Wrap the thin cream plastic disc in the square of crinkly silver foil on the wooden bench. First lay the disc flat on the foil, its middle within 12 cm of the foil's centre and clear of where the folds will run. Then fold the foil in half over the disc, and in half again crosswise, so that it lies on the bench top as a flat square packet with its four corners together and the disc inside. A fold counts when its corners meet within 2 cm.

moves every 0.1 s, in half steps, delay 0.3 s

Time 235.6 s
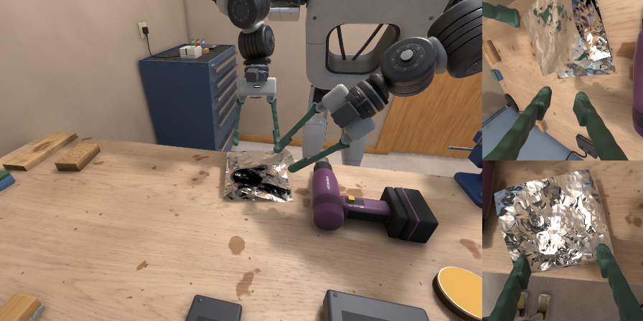C534 R509581388500591459400500501097e451476449 L521569350430571503560562449033e642521377

R501500502500498500496 L484530490516470488495
R501502507500496500500 L482544494515472490500
R502506511500496500493 L480552499513478491500
R502508514500494500500 L481560503507486496500
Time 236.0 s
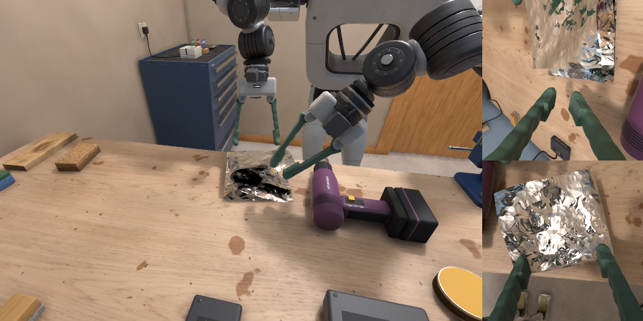C534 R509581388500591459400500501097e451476449 L518573348435576499573562471020e634519380

R502508511500494500500 L484556503502494499500
R501516504e497508503 L493550504
R500522497e505508493 L496534501
R501522489500502500500 L500520500
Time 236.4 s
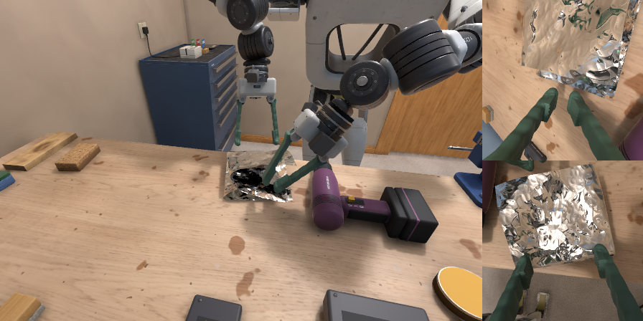C534 R509582390501591459400500498090e450477451 L514585347441581496581559492015e624518385

R500514482500506500500 L500506500
R500508479500506500500
R499506477500506500500
R499506477499506498500 L500500500
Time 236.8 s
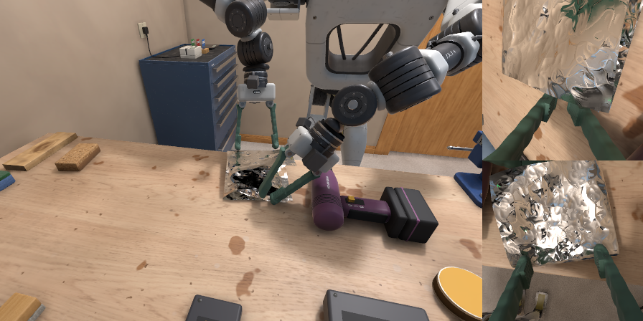C534 R510585390501591460400500497090e450478450 L513593348441581496581558492015e621520388

R497504479499506498500
R500502487
hold
hold
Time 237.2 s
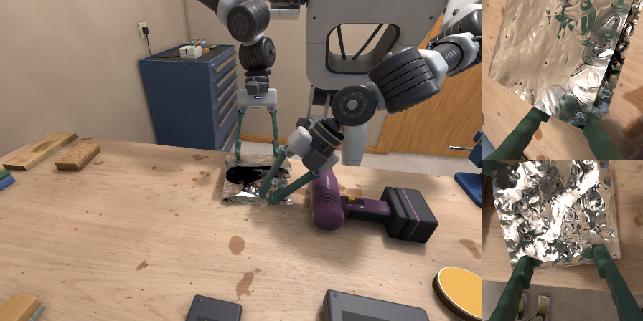C534 R509588385499591459400500502090e452479446 L513593348441581496581558492015e621520388

hold
hold
hold
hold
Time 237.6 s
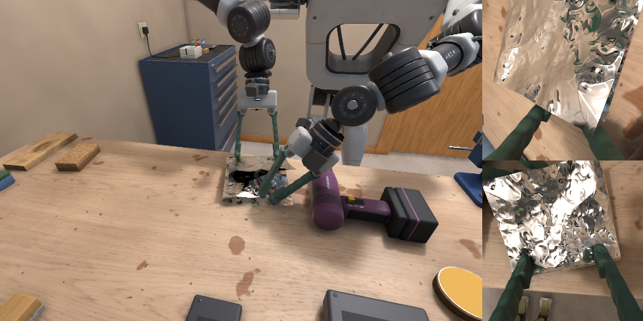C534 R509588383499591459400500503090e452479445 L513593348441581496581558492015e621520388

L500490494497500500500
L501484486494502500500
L501490480492502499500
L503504479492500499500
L501514486494500500500
R499500498 L500518494
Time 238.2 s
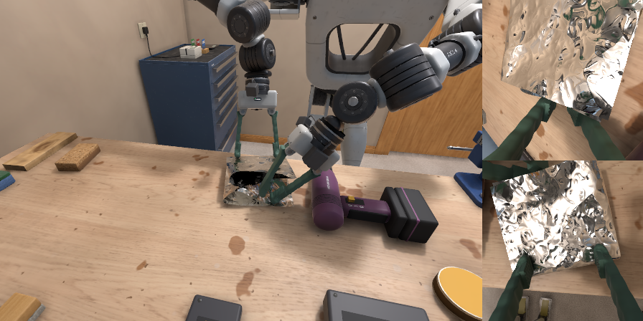C534 R509588383499591459400500503090e452479445 L513591346441581494581558491015e622519388

R498500491500502500500
R500502484500506500500
R500508482501508502500 L500504500
R500510482500506500500
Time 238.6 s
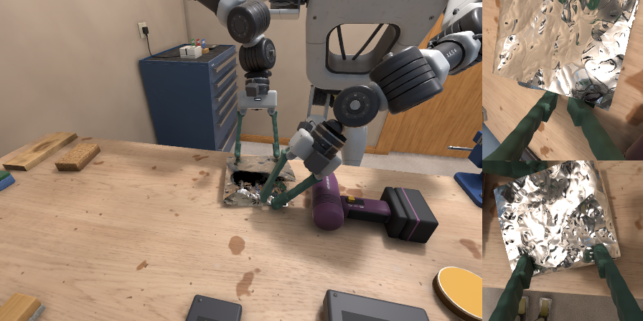C534 R509588383499591459400500503090e452480445 L513593343442581491581557488015e621519388

R498508489500504500500
hold
hold
hold
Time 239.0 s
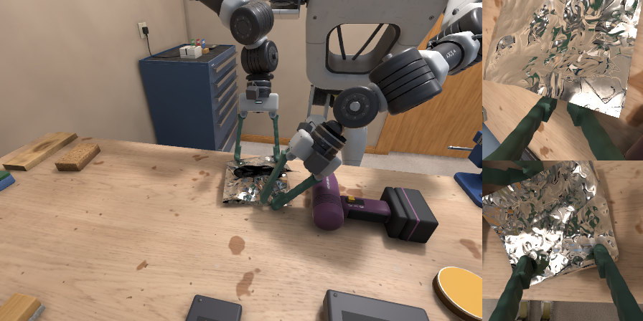C534 R509589380497591459400500508091e454480441 L513593343442581491581557488015e621519388

hold
R500500500
hold
hold
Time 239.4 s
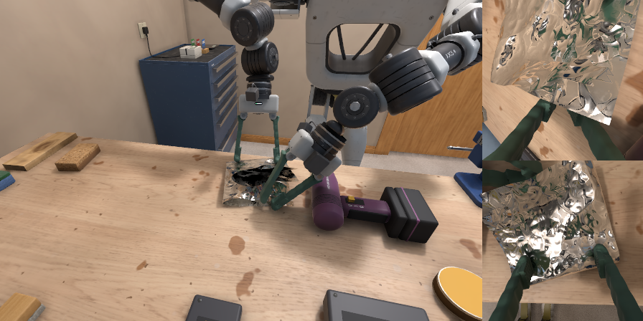C534 R509589379497591460400500508090e455480441 L513593344442581491581557488015e621519388

hold
hold
hold
hold
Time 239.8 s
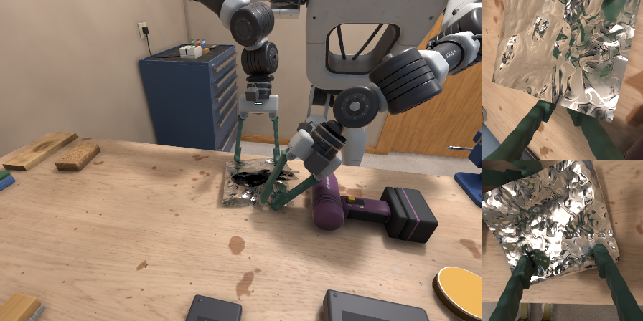C534 R509589379497591460400500508090e455480441 L513593343442581491581557488015e621519388

R500500500499494490500
R500498500500486479500
R498496501501482473500e457510576
R498496501499478474500 L498504501e499496498
R500496503500474479500
R500500506501470483500 L500504500
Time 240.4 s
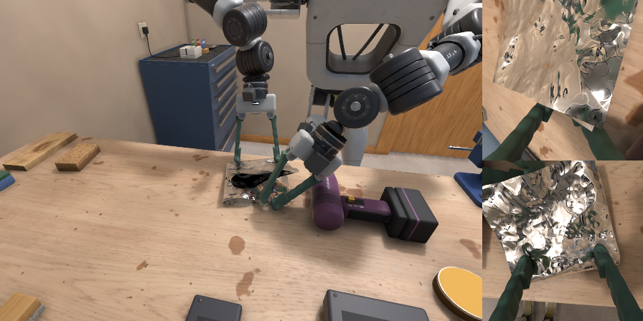C534 R509589379502591459400504505090e451482447 L513593343441581491581557488015e621519388

R499502508501468489500
R498502513499466493500
R499502514499466498500
R499506514498468504500
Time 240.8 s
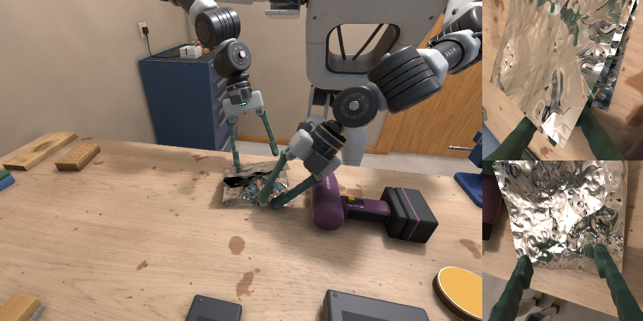C534 R509588380526589463404522485090e446483459 L513593344442581491581557488015e621519388

R499508511496472511500
R498510510495476515500
R499512508490484519500e502510496
R501512504489490520500
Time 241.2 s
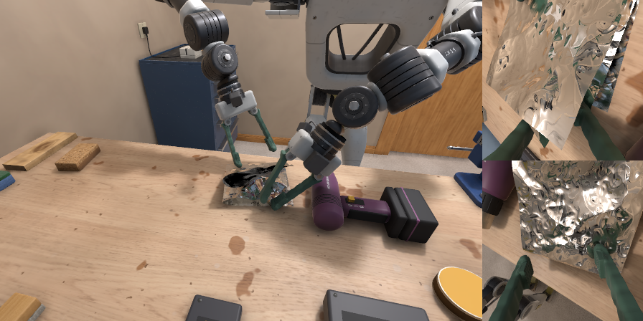C534 R509589383536589470411523462090e445484461 L513593344442581491581557488015e621519388

R500508503492496515500
hold
hold
hold
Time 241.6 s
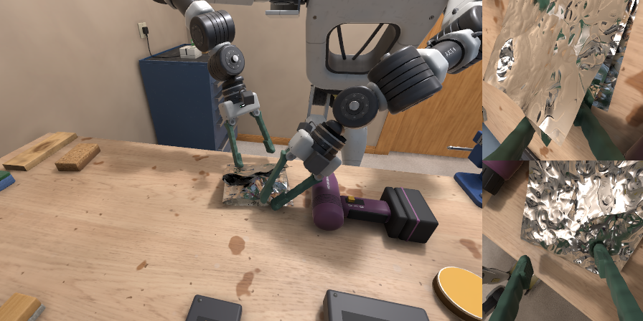C534 R509591385529591470414511450090e445485460 L513593344442581491581557488015e621519388

R500496494503510492500 L510486494
R501492489508522485500 L521466485
R501492486508530485500 L533446477
R504496486505532488500 L540434479500500500510
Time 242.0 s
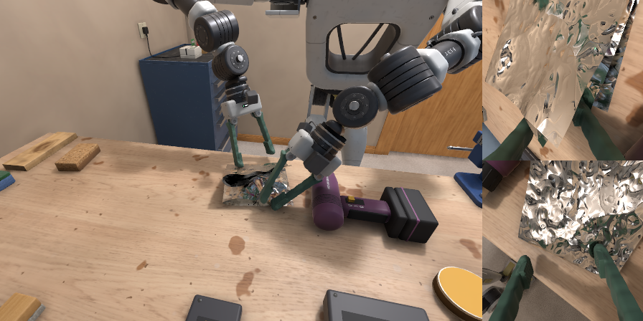C534 R509592385525591468414506449090e445485459 L513593344442581491581557488015e621519388

R503498485502534493500 L545426482
R501498486500536497500 L545422491500500500530
R501502486500536503500 L545424501
R501508486499534508500 L542430509502502499524e540482473
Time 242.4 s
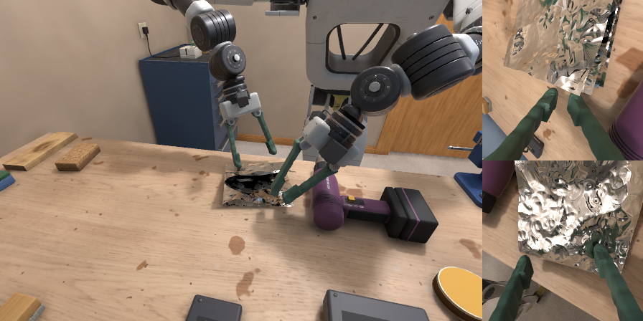C534 R509590382528590467407517467090e445486460 L519583340442581491581557488015e629518382

R500512487499526517500e525492444 L536438511e531480478
R499514493498518523500 L529450509e525484486
R499514496500512521500 L517470507
R500516497500506516500 L505492503
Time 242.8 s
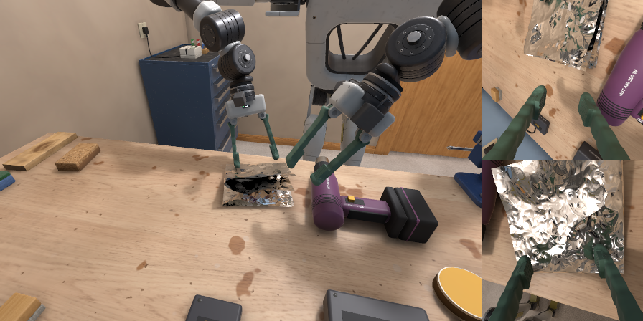C534 R509591379517590461402516492090e447487455 L529567339442581490581557488053e639516376

R500512500499502508500
R498506501
hold
hold
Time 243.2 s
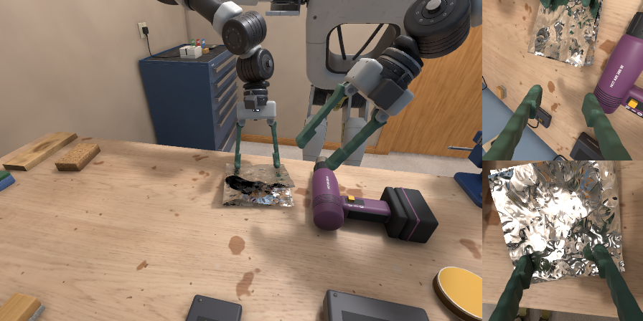C534 R509593378501591459400502502090e453485443 L533560340442581491581557488060e643514374

hold
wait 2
L496500501
hold
hold
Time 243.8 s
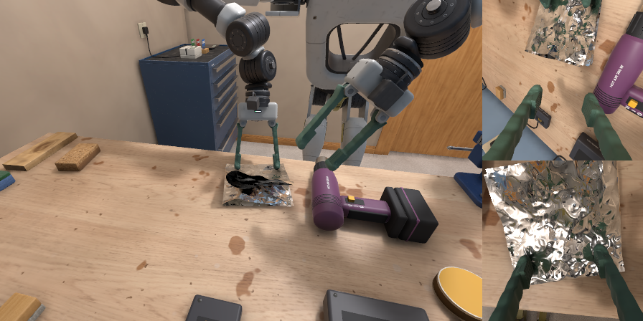C534 R509594378499591459400500502090e454485442 L533560340442581491581557488060e643513374

hold
R498484501
R500462503502500499503
R500444503
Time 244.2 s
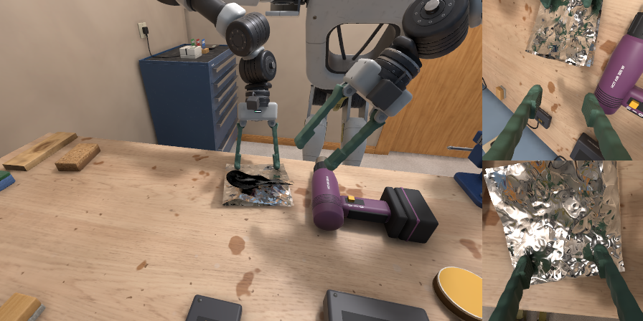C534 R509594378499591459400500502090e454485442 L533560341442581491581557488060e642513374

R501434510500500500514
R501426520
R502424530501500502511e493448519
R501436528503502500500e499452517
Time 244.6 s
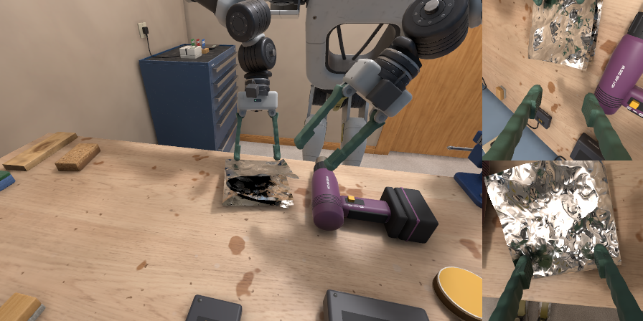C534 R509585379499591459400500502094e453481444 L532560340442581491581557488060e642513374

R500452521
R499474511
R500492503500500500500
hold
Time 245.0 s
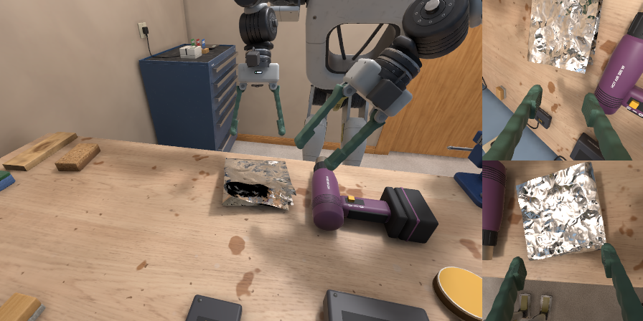C534 R509571384499591459400500503110e451472449 L533560341442581491581557488060e642513374

hold
R495502494502512496500
R491504489504524489497
R488506484504530486500
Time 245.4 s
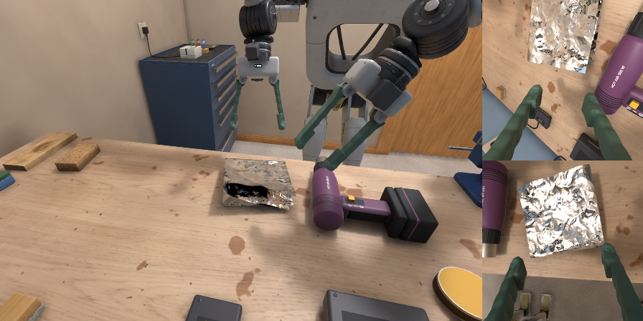C534 R509568385499591459400500503110e451470450 L532560340442581491581557488060e642513374

R487506482504532486500
R487506482504534486500
R487506485504534486500
R487506485504532486500e500500497
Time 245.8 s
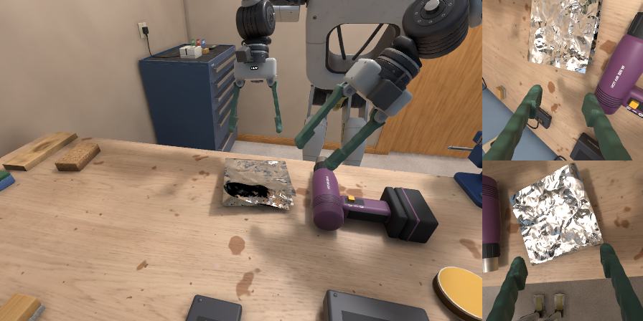C534 R507569383499592462402508521107e451471450 L532560341442581491581557488060e642513374

R488506484504532486500e502500496
R487506482503532485497e499500498
R488506484503534485500e498508501
R486504483504534486500e499508498
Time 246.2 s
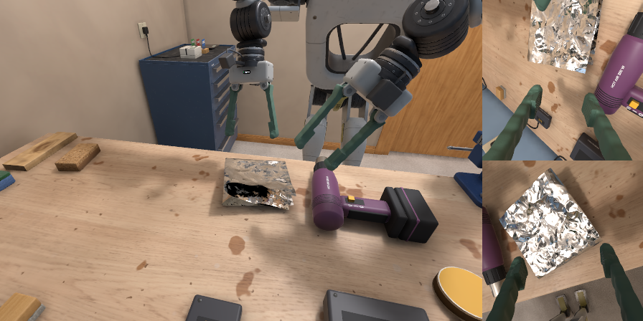C534 R505570380500593464410515542107e451472449 L533560341442581491581557488060e642513374

R487504482504532486500e500506497 L500498500
R488506484504532486500
R488508484504532486497
R487506482504532486500
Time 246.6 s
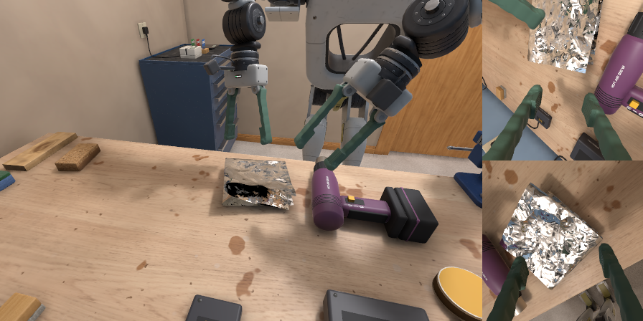C534 R502571375502594467428524565104e451473449 L532560340442581491581557488060e642513374

R487504482504534486500
R487506485504534486500
R488506484504532486500
R488506484503532485500
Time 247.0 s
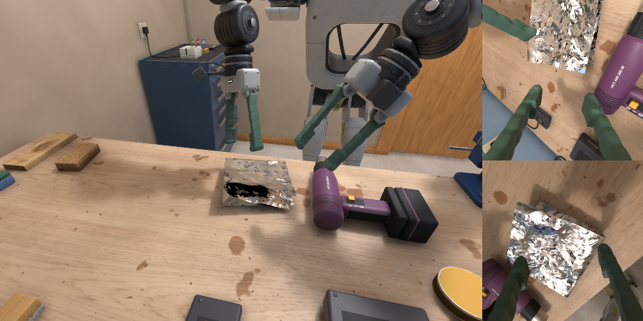C534 R499573372504595469449528581101e451474448 L533560341442581491581557488060e642513374

R487504482503534485497e498504501
R487506485504534486500
R488506484504532486495
R488508484504532486500
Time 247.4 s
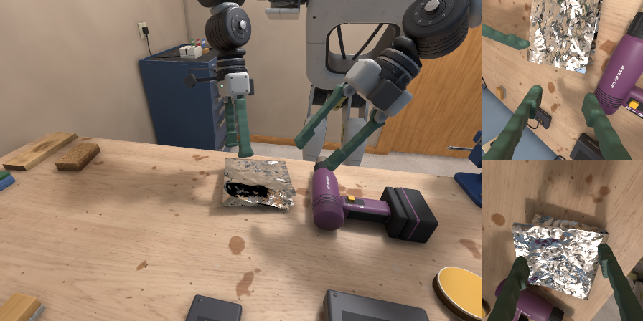C534 R497574368507595471471530591101e451477448 L533560341442581491581557488060e642513374

R487514485501530486500
R492526491495522491500
R496538501490512495500
R498538507492506499500
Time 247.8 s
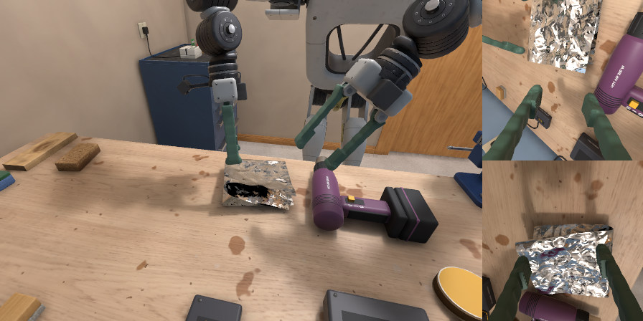C534 R494576364510595471500529596096e451478447 L533560341442581491581557488060e642514374

R498532510493502501500
R499528511493500501500
R499528508e493510514
R500526506507500499500e507502486
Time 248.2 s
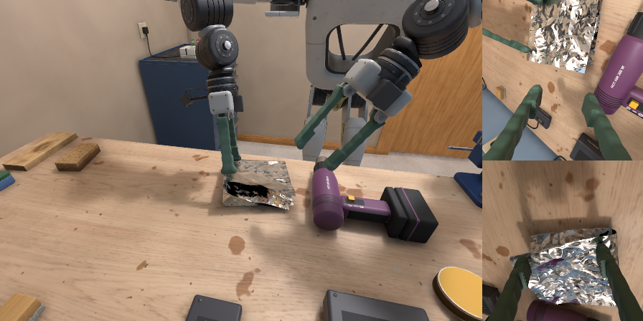C534 R493582364511594466510533594096e449484450 L533560341442581491581557488060e642514374

R498524501517500498500e520496462
R499524498524500498500
R499518496527500498500
R500512500520500499500
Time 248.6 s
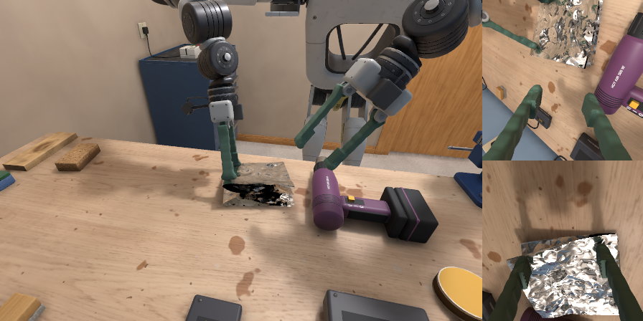C534 R493589366511594467510532594096e449486451 L532560341442581491581557488060e642513374

hold
hold
R498498501
hold
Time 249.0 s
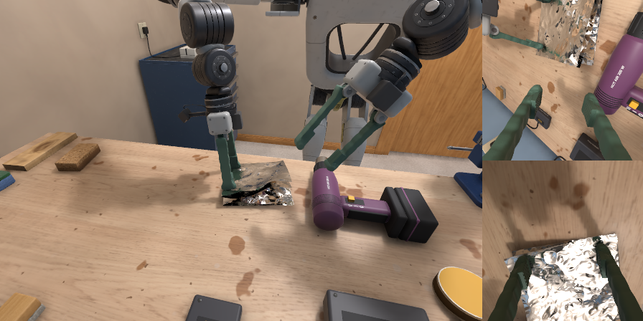C534 R492592366512598482510517598096e454485441 L533560340442581491581557488060e642513374

hold
R502500499
hold
hold
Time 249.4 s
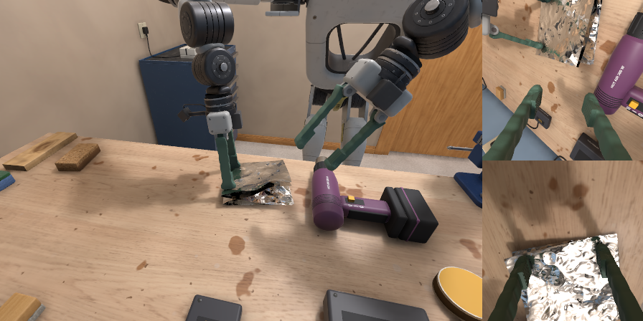C534 R492592366512598482510517598096e455485441 L533560341442581491581557488060e642513374

hold
R500508500509500498500
R499512498519500497500
R499514498523500499500
R500512500523500499500
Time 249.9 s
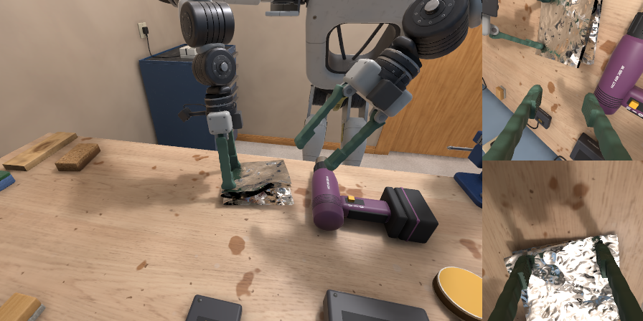C534 R492592366512598482510516598096e455485441 L533560341442581491581557488060e642513374

R498508501
hold
hold
hold
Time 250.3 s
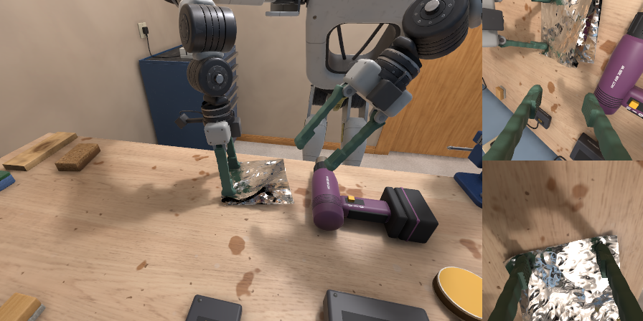C534 R492594366514599498510501599096e461486432 L533560340442581491581557488060e642513374

hold
hold
R500480500
R500460500
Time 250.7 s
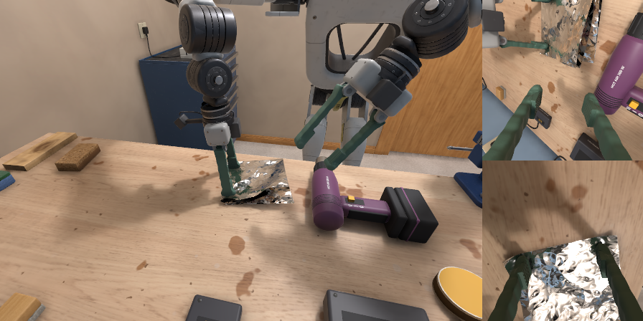C534 R492594366514599498510500599096e462486431 L533560341442581491581557488060e642513374

R499446498
R497442500502500499508
R482434500
R466430500501500502514e495456512
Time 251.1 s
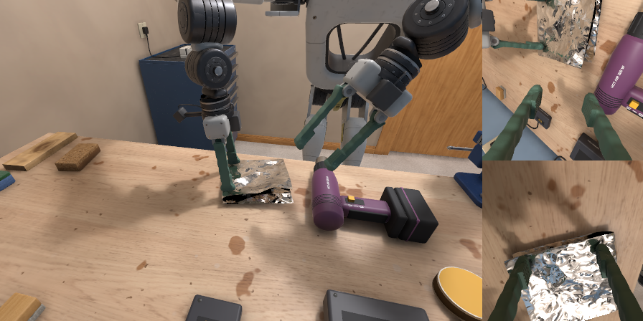C534 R492589366514599498510501599096e461484432 L532560341442581491581557488060e642513374

R459436501e496456514
R466448500
R480472501
R493494501
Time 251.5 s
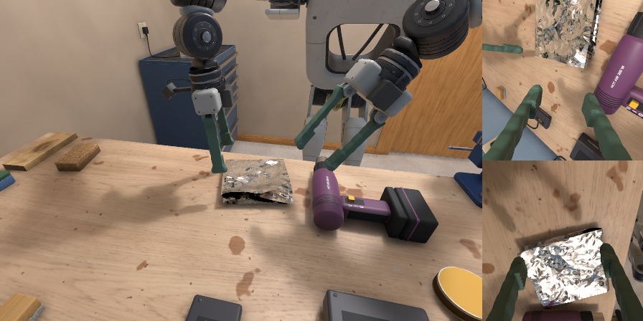C534 R488577366514599498510500599107e460476434 L533560340442581491581557488060e642514374

hold
hold
L494504526503500500493
L486508557504500499481
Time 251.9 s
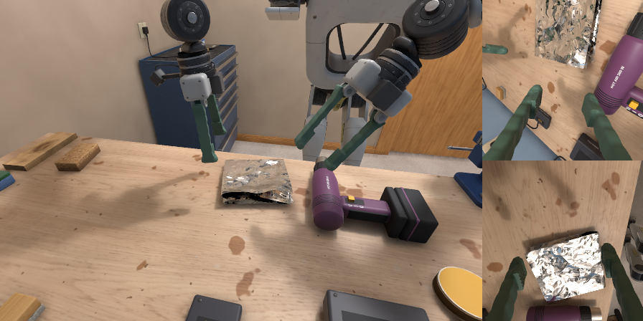C534 R483570366514599499510500599110e459472436 L533560341442581491581557488060e642513374

L480512584504498499500
R504500499500500500497 L476514597507500499481
R522502492503498500500 L474516604509500498500e485516510
R545506482507496502493e539484456 L474518607509500498486e482508510
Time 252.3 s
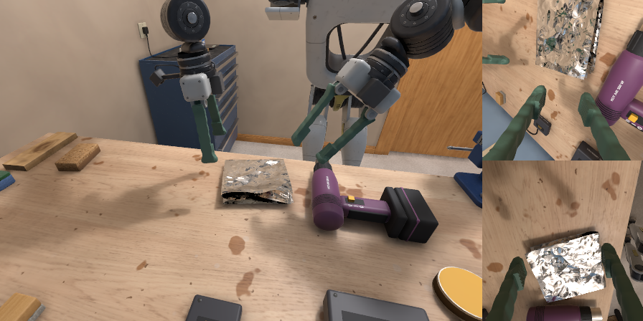C534 R483570366514599499510500599110e460472436 L531561348442581493582557489043e642516375

R570510471511496504500e563482435 L474522604509500498500e479508513
R585508464512494505494e579492424 L473528600507500499494e476508515
R592512463514494504500e593500418 L471548589
R592512463514494504495e605494423 L467564576504502499500
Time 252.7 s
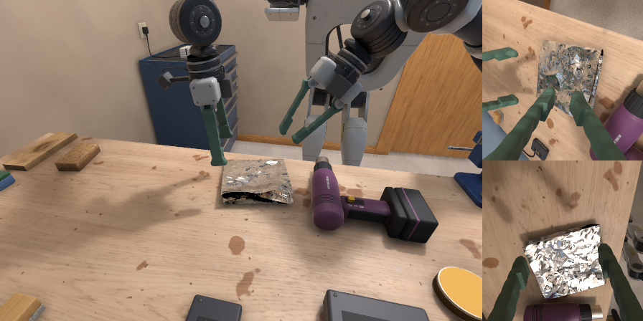C534 R490571364513599502509497600101e463471431 L525565371443582496582556493019e638521378

R586518468512494505500e604502431 L470574555e481542533
R576526472510496505500e594518443 L478572535e491536529
R555536479504498502500 L485554513e500524518
R532560494503498500500 L494552502
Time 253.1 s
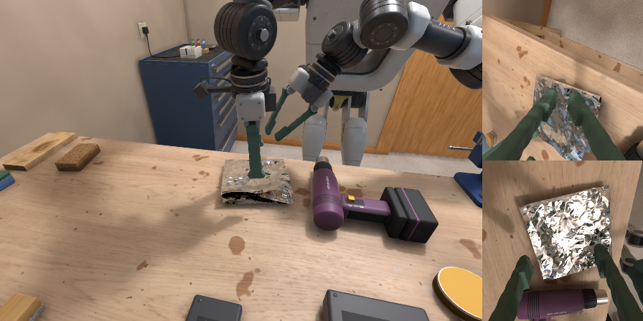C534 R509574356509599513504486599091e483470414 L518576389444583500583556494016e633526383

R513554497 L493542492
R506546500 L496536493
R503538503 L500524494
R502532506
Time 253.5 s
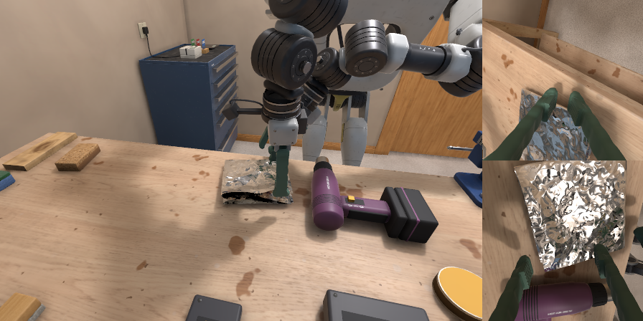C534 R520583352507598517503482598091e498476405 L516588392444583500583556494016e632532387

R501520510
R499510517497498500500
R500502518496498501500
R500502518
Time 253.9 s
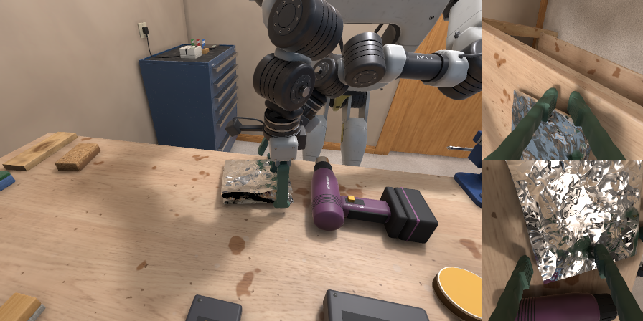C534 R520590353508598517503483598091e498481404 L515592391444583500583556494016e632534388

R503502519497498500500
R502502517
R501500510
R501500504499500498500
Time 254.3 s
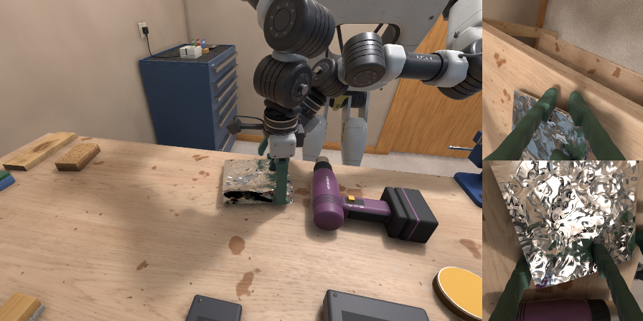C534 R520591357507599515502485599091e493481407 L515592391444583500583556494016e632534388

R500500500
R500500500500500500500
hold
hold
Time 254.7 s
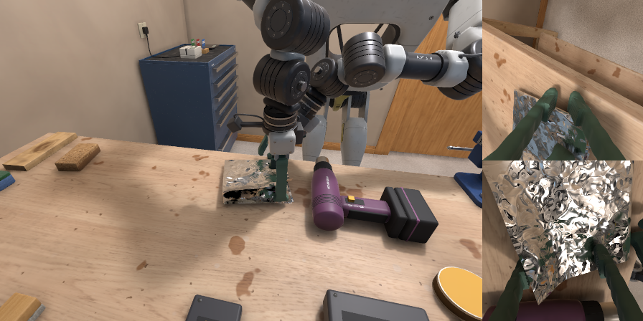C534 R521591359507599513501486599091e490481409 L515592391444583500583556494016e632534388

hold
L501500502
hold
hold
hold
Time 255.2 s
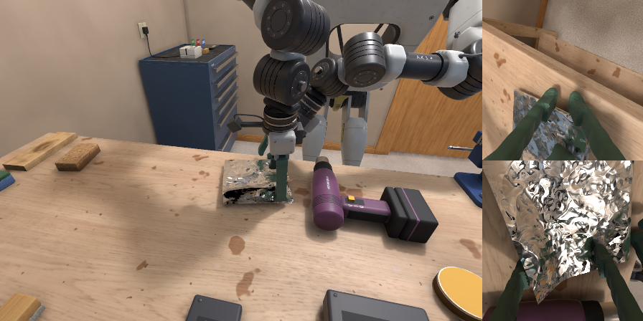C534 R521591359507599514501486599091e490481409 L515592391444583500583556494016e632534388

R498498486503502500500
R496494471506502500500
R498486464507502499500
R498476470506502500500 L502496499
R496454483500502500500 L507480508
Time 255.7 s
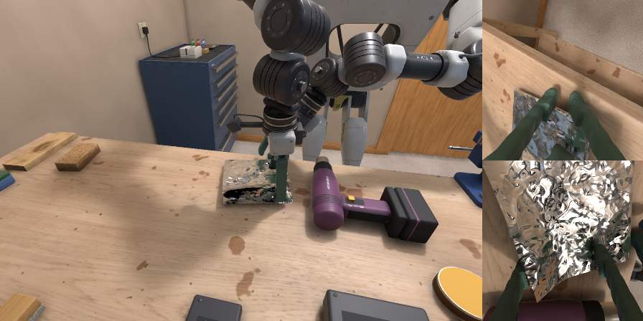C534 R520591358507599514502485599091e491481408 L516592391444583500583556494016e633534388

R489436499496500501504 L514460517
R465432512492502499500e445444531 L524440516
R442444521490504498510 L535428504500500500508
R417460526488506495500 L544426486
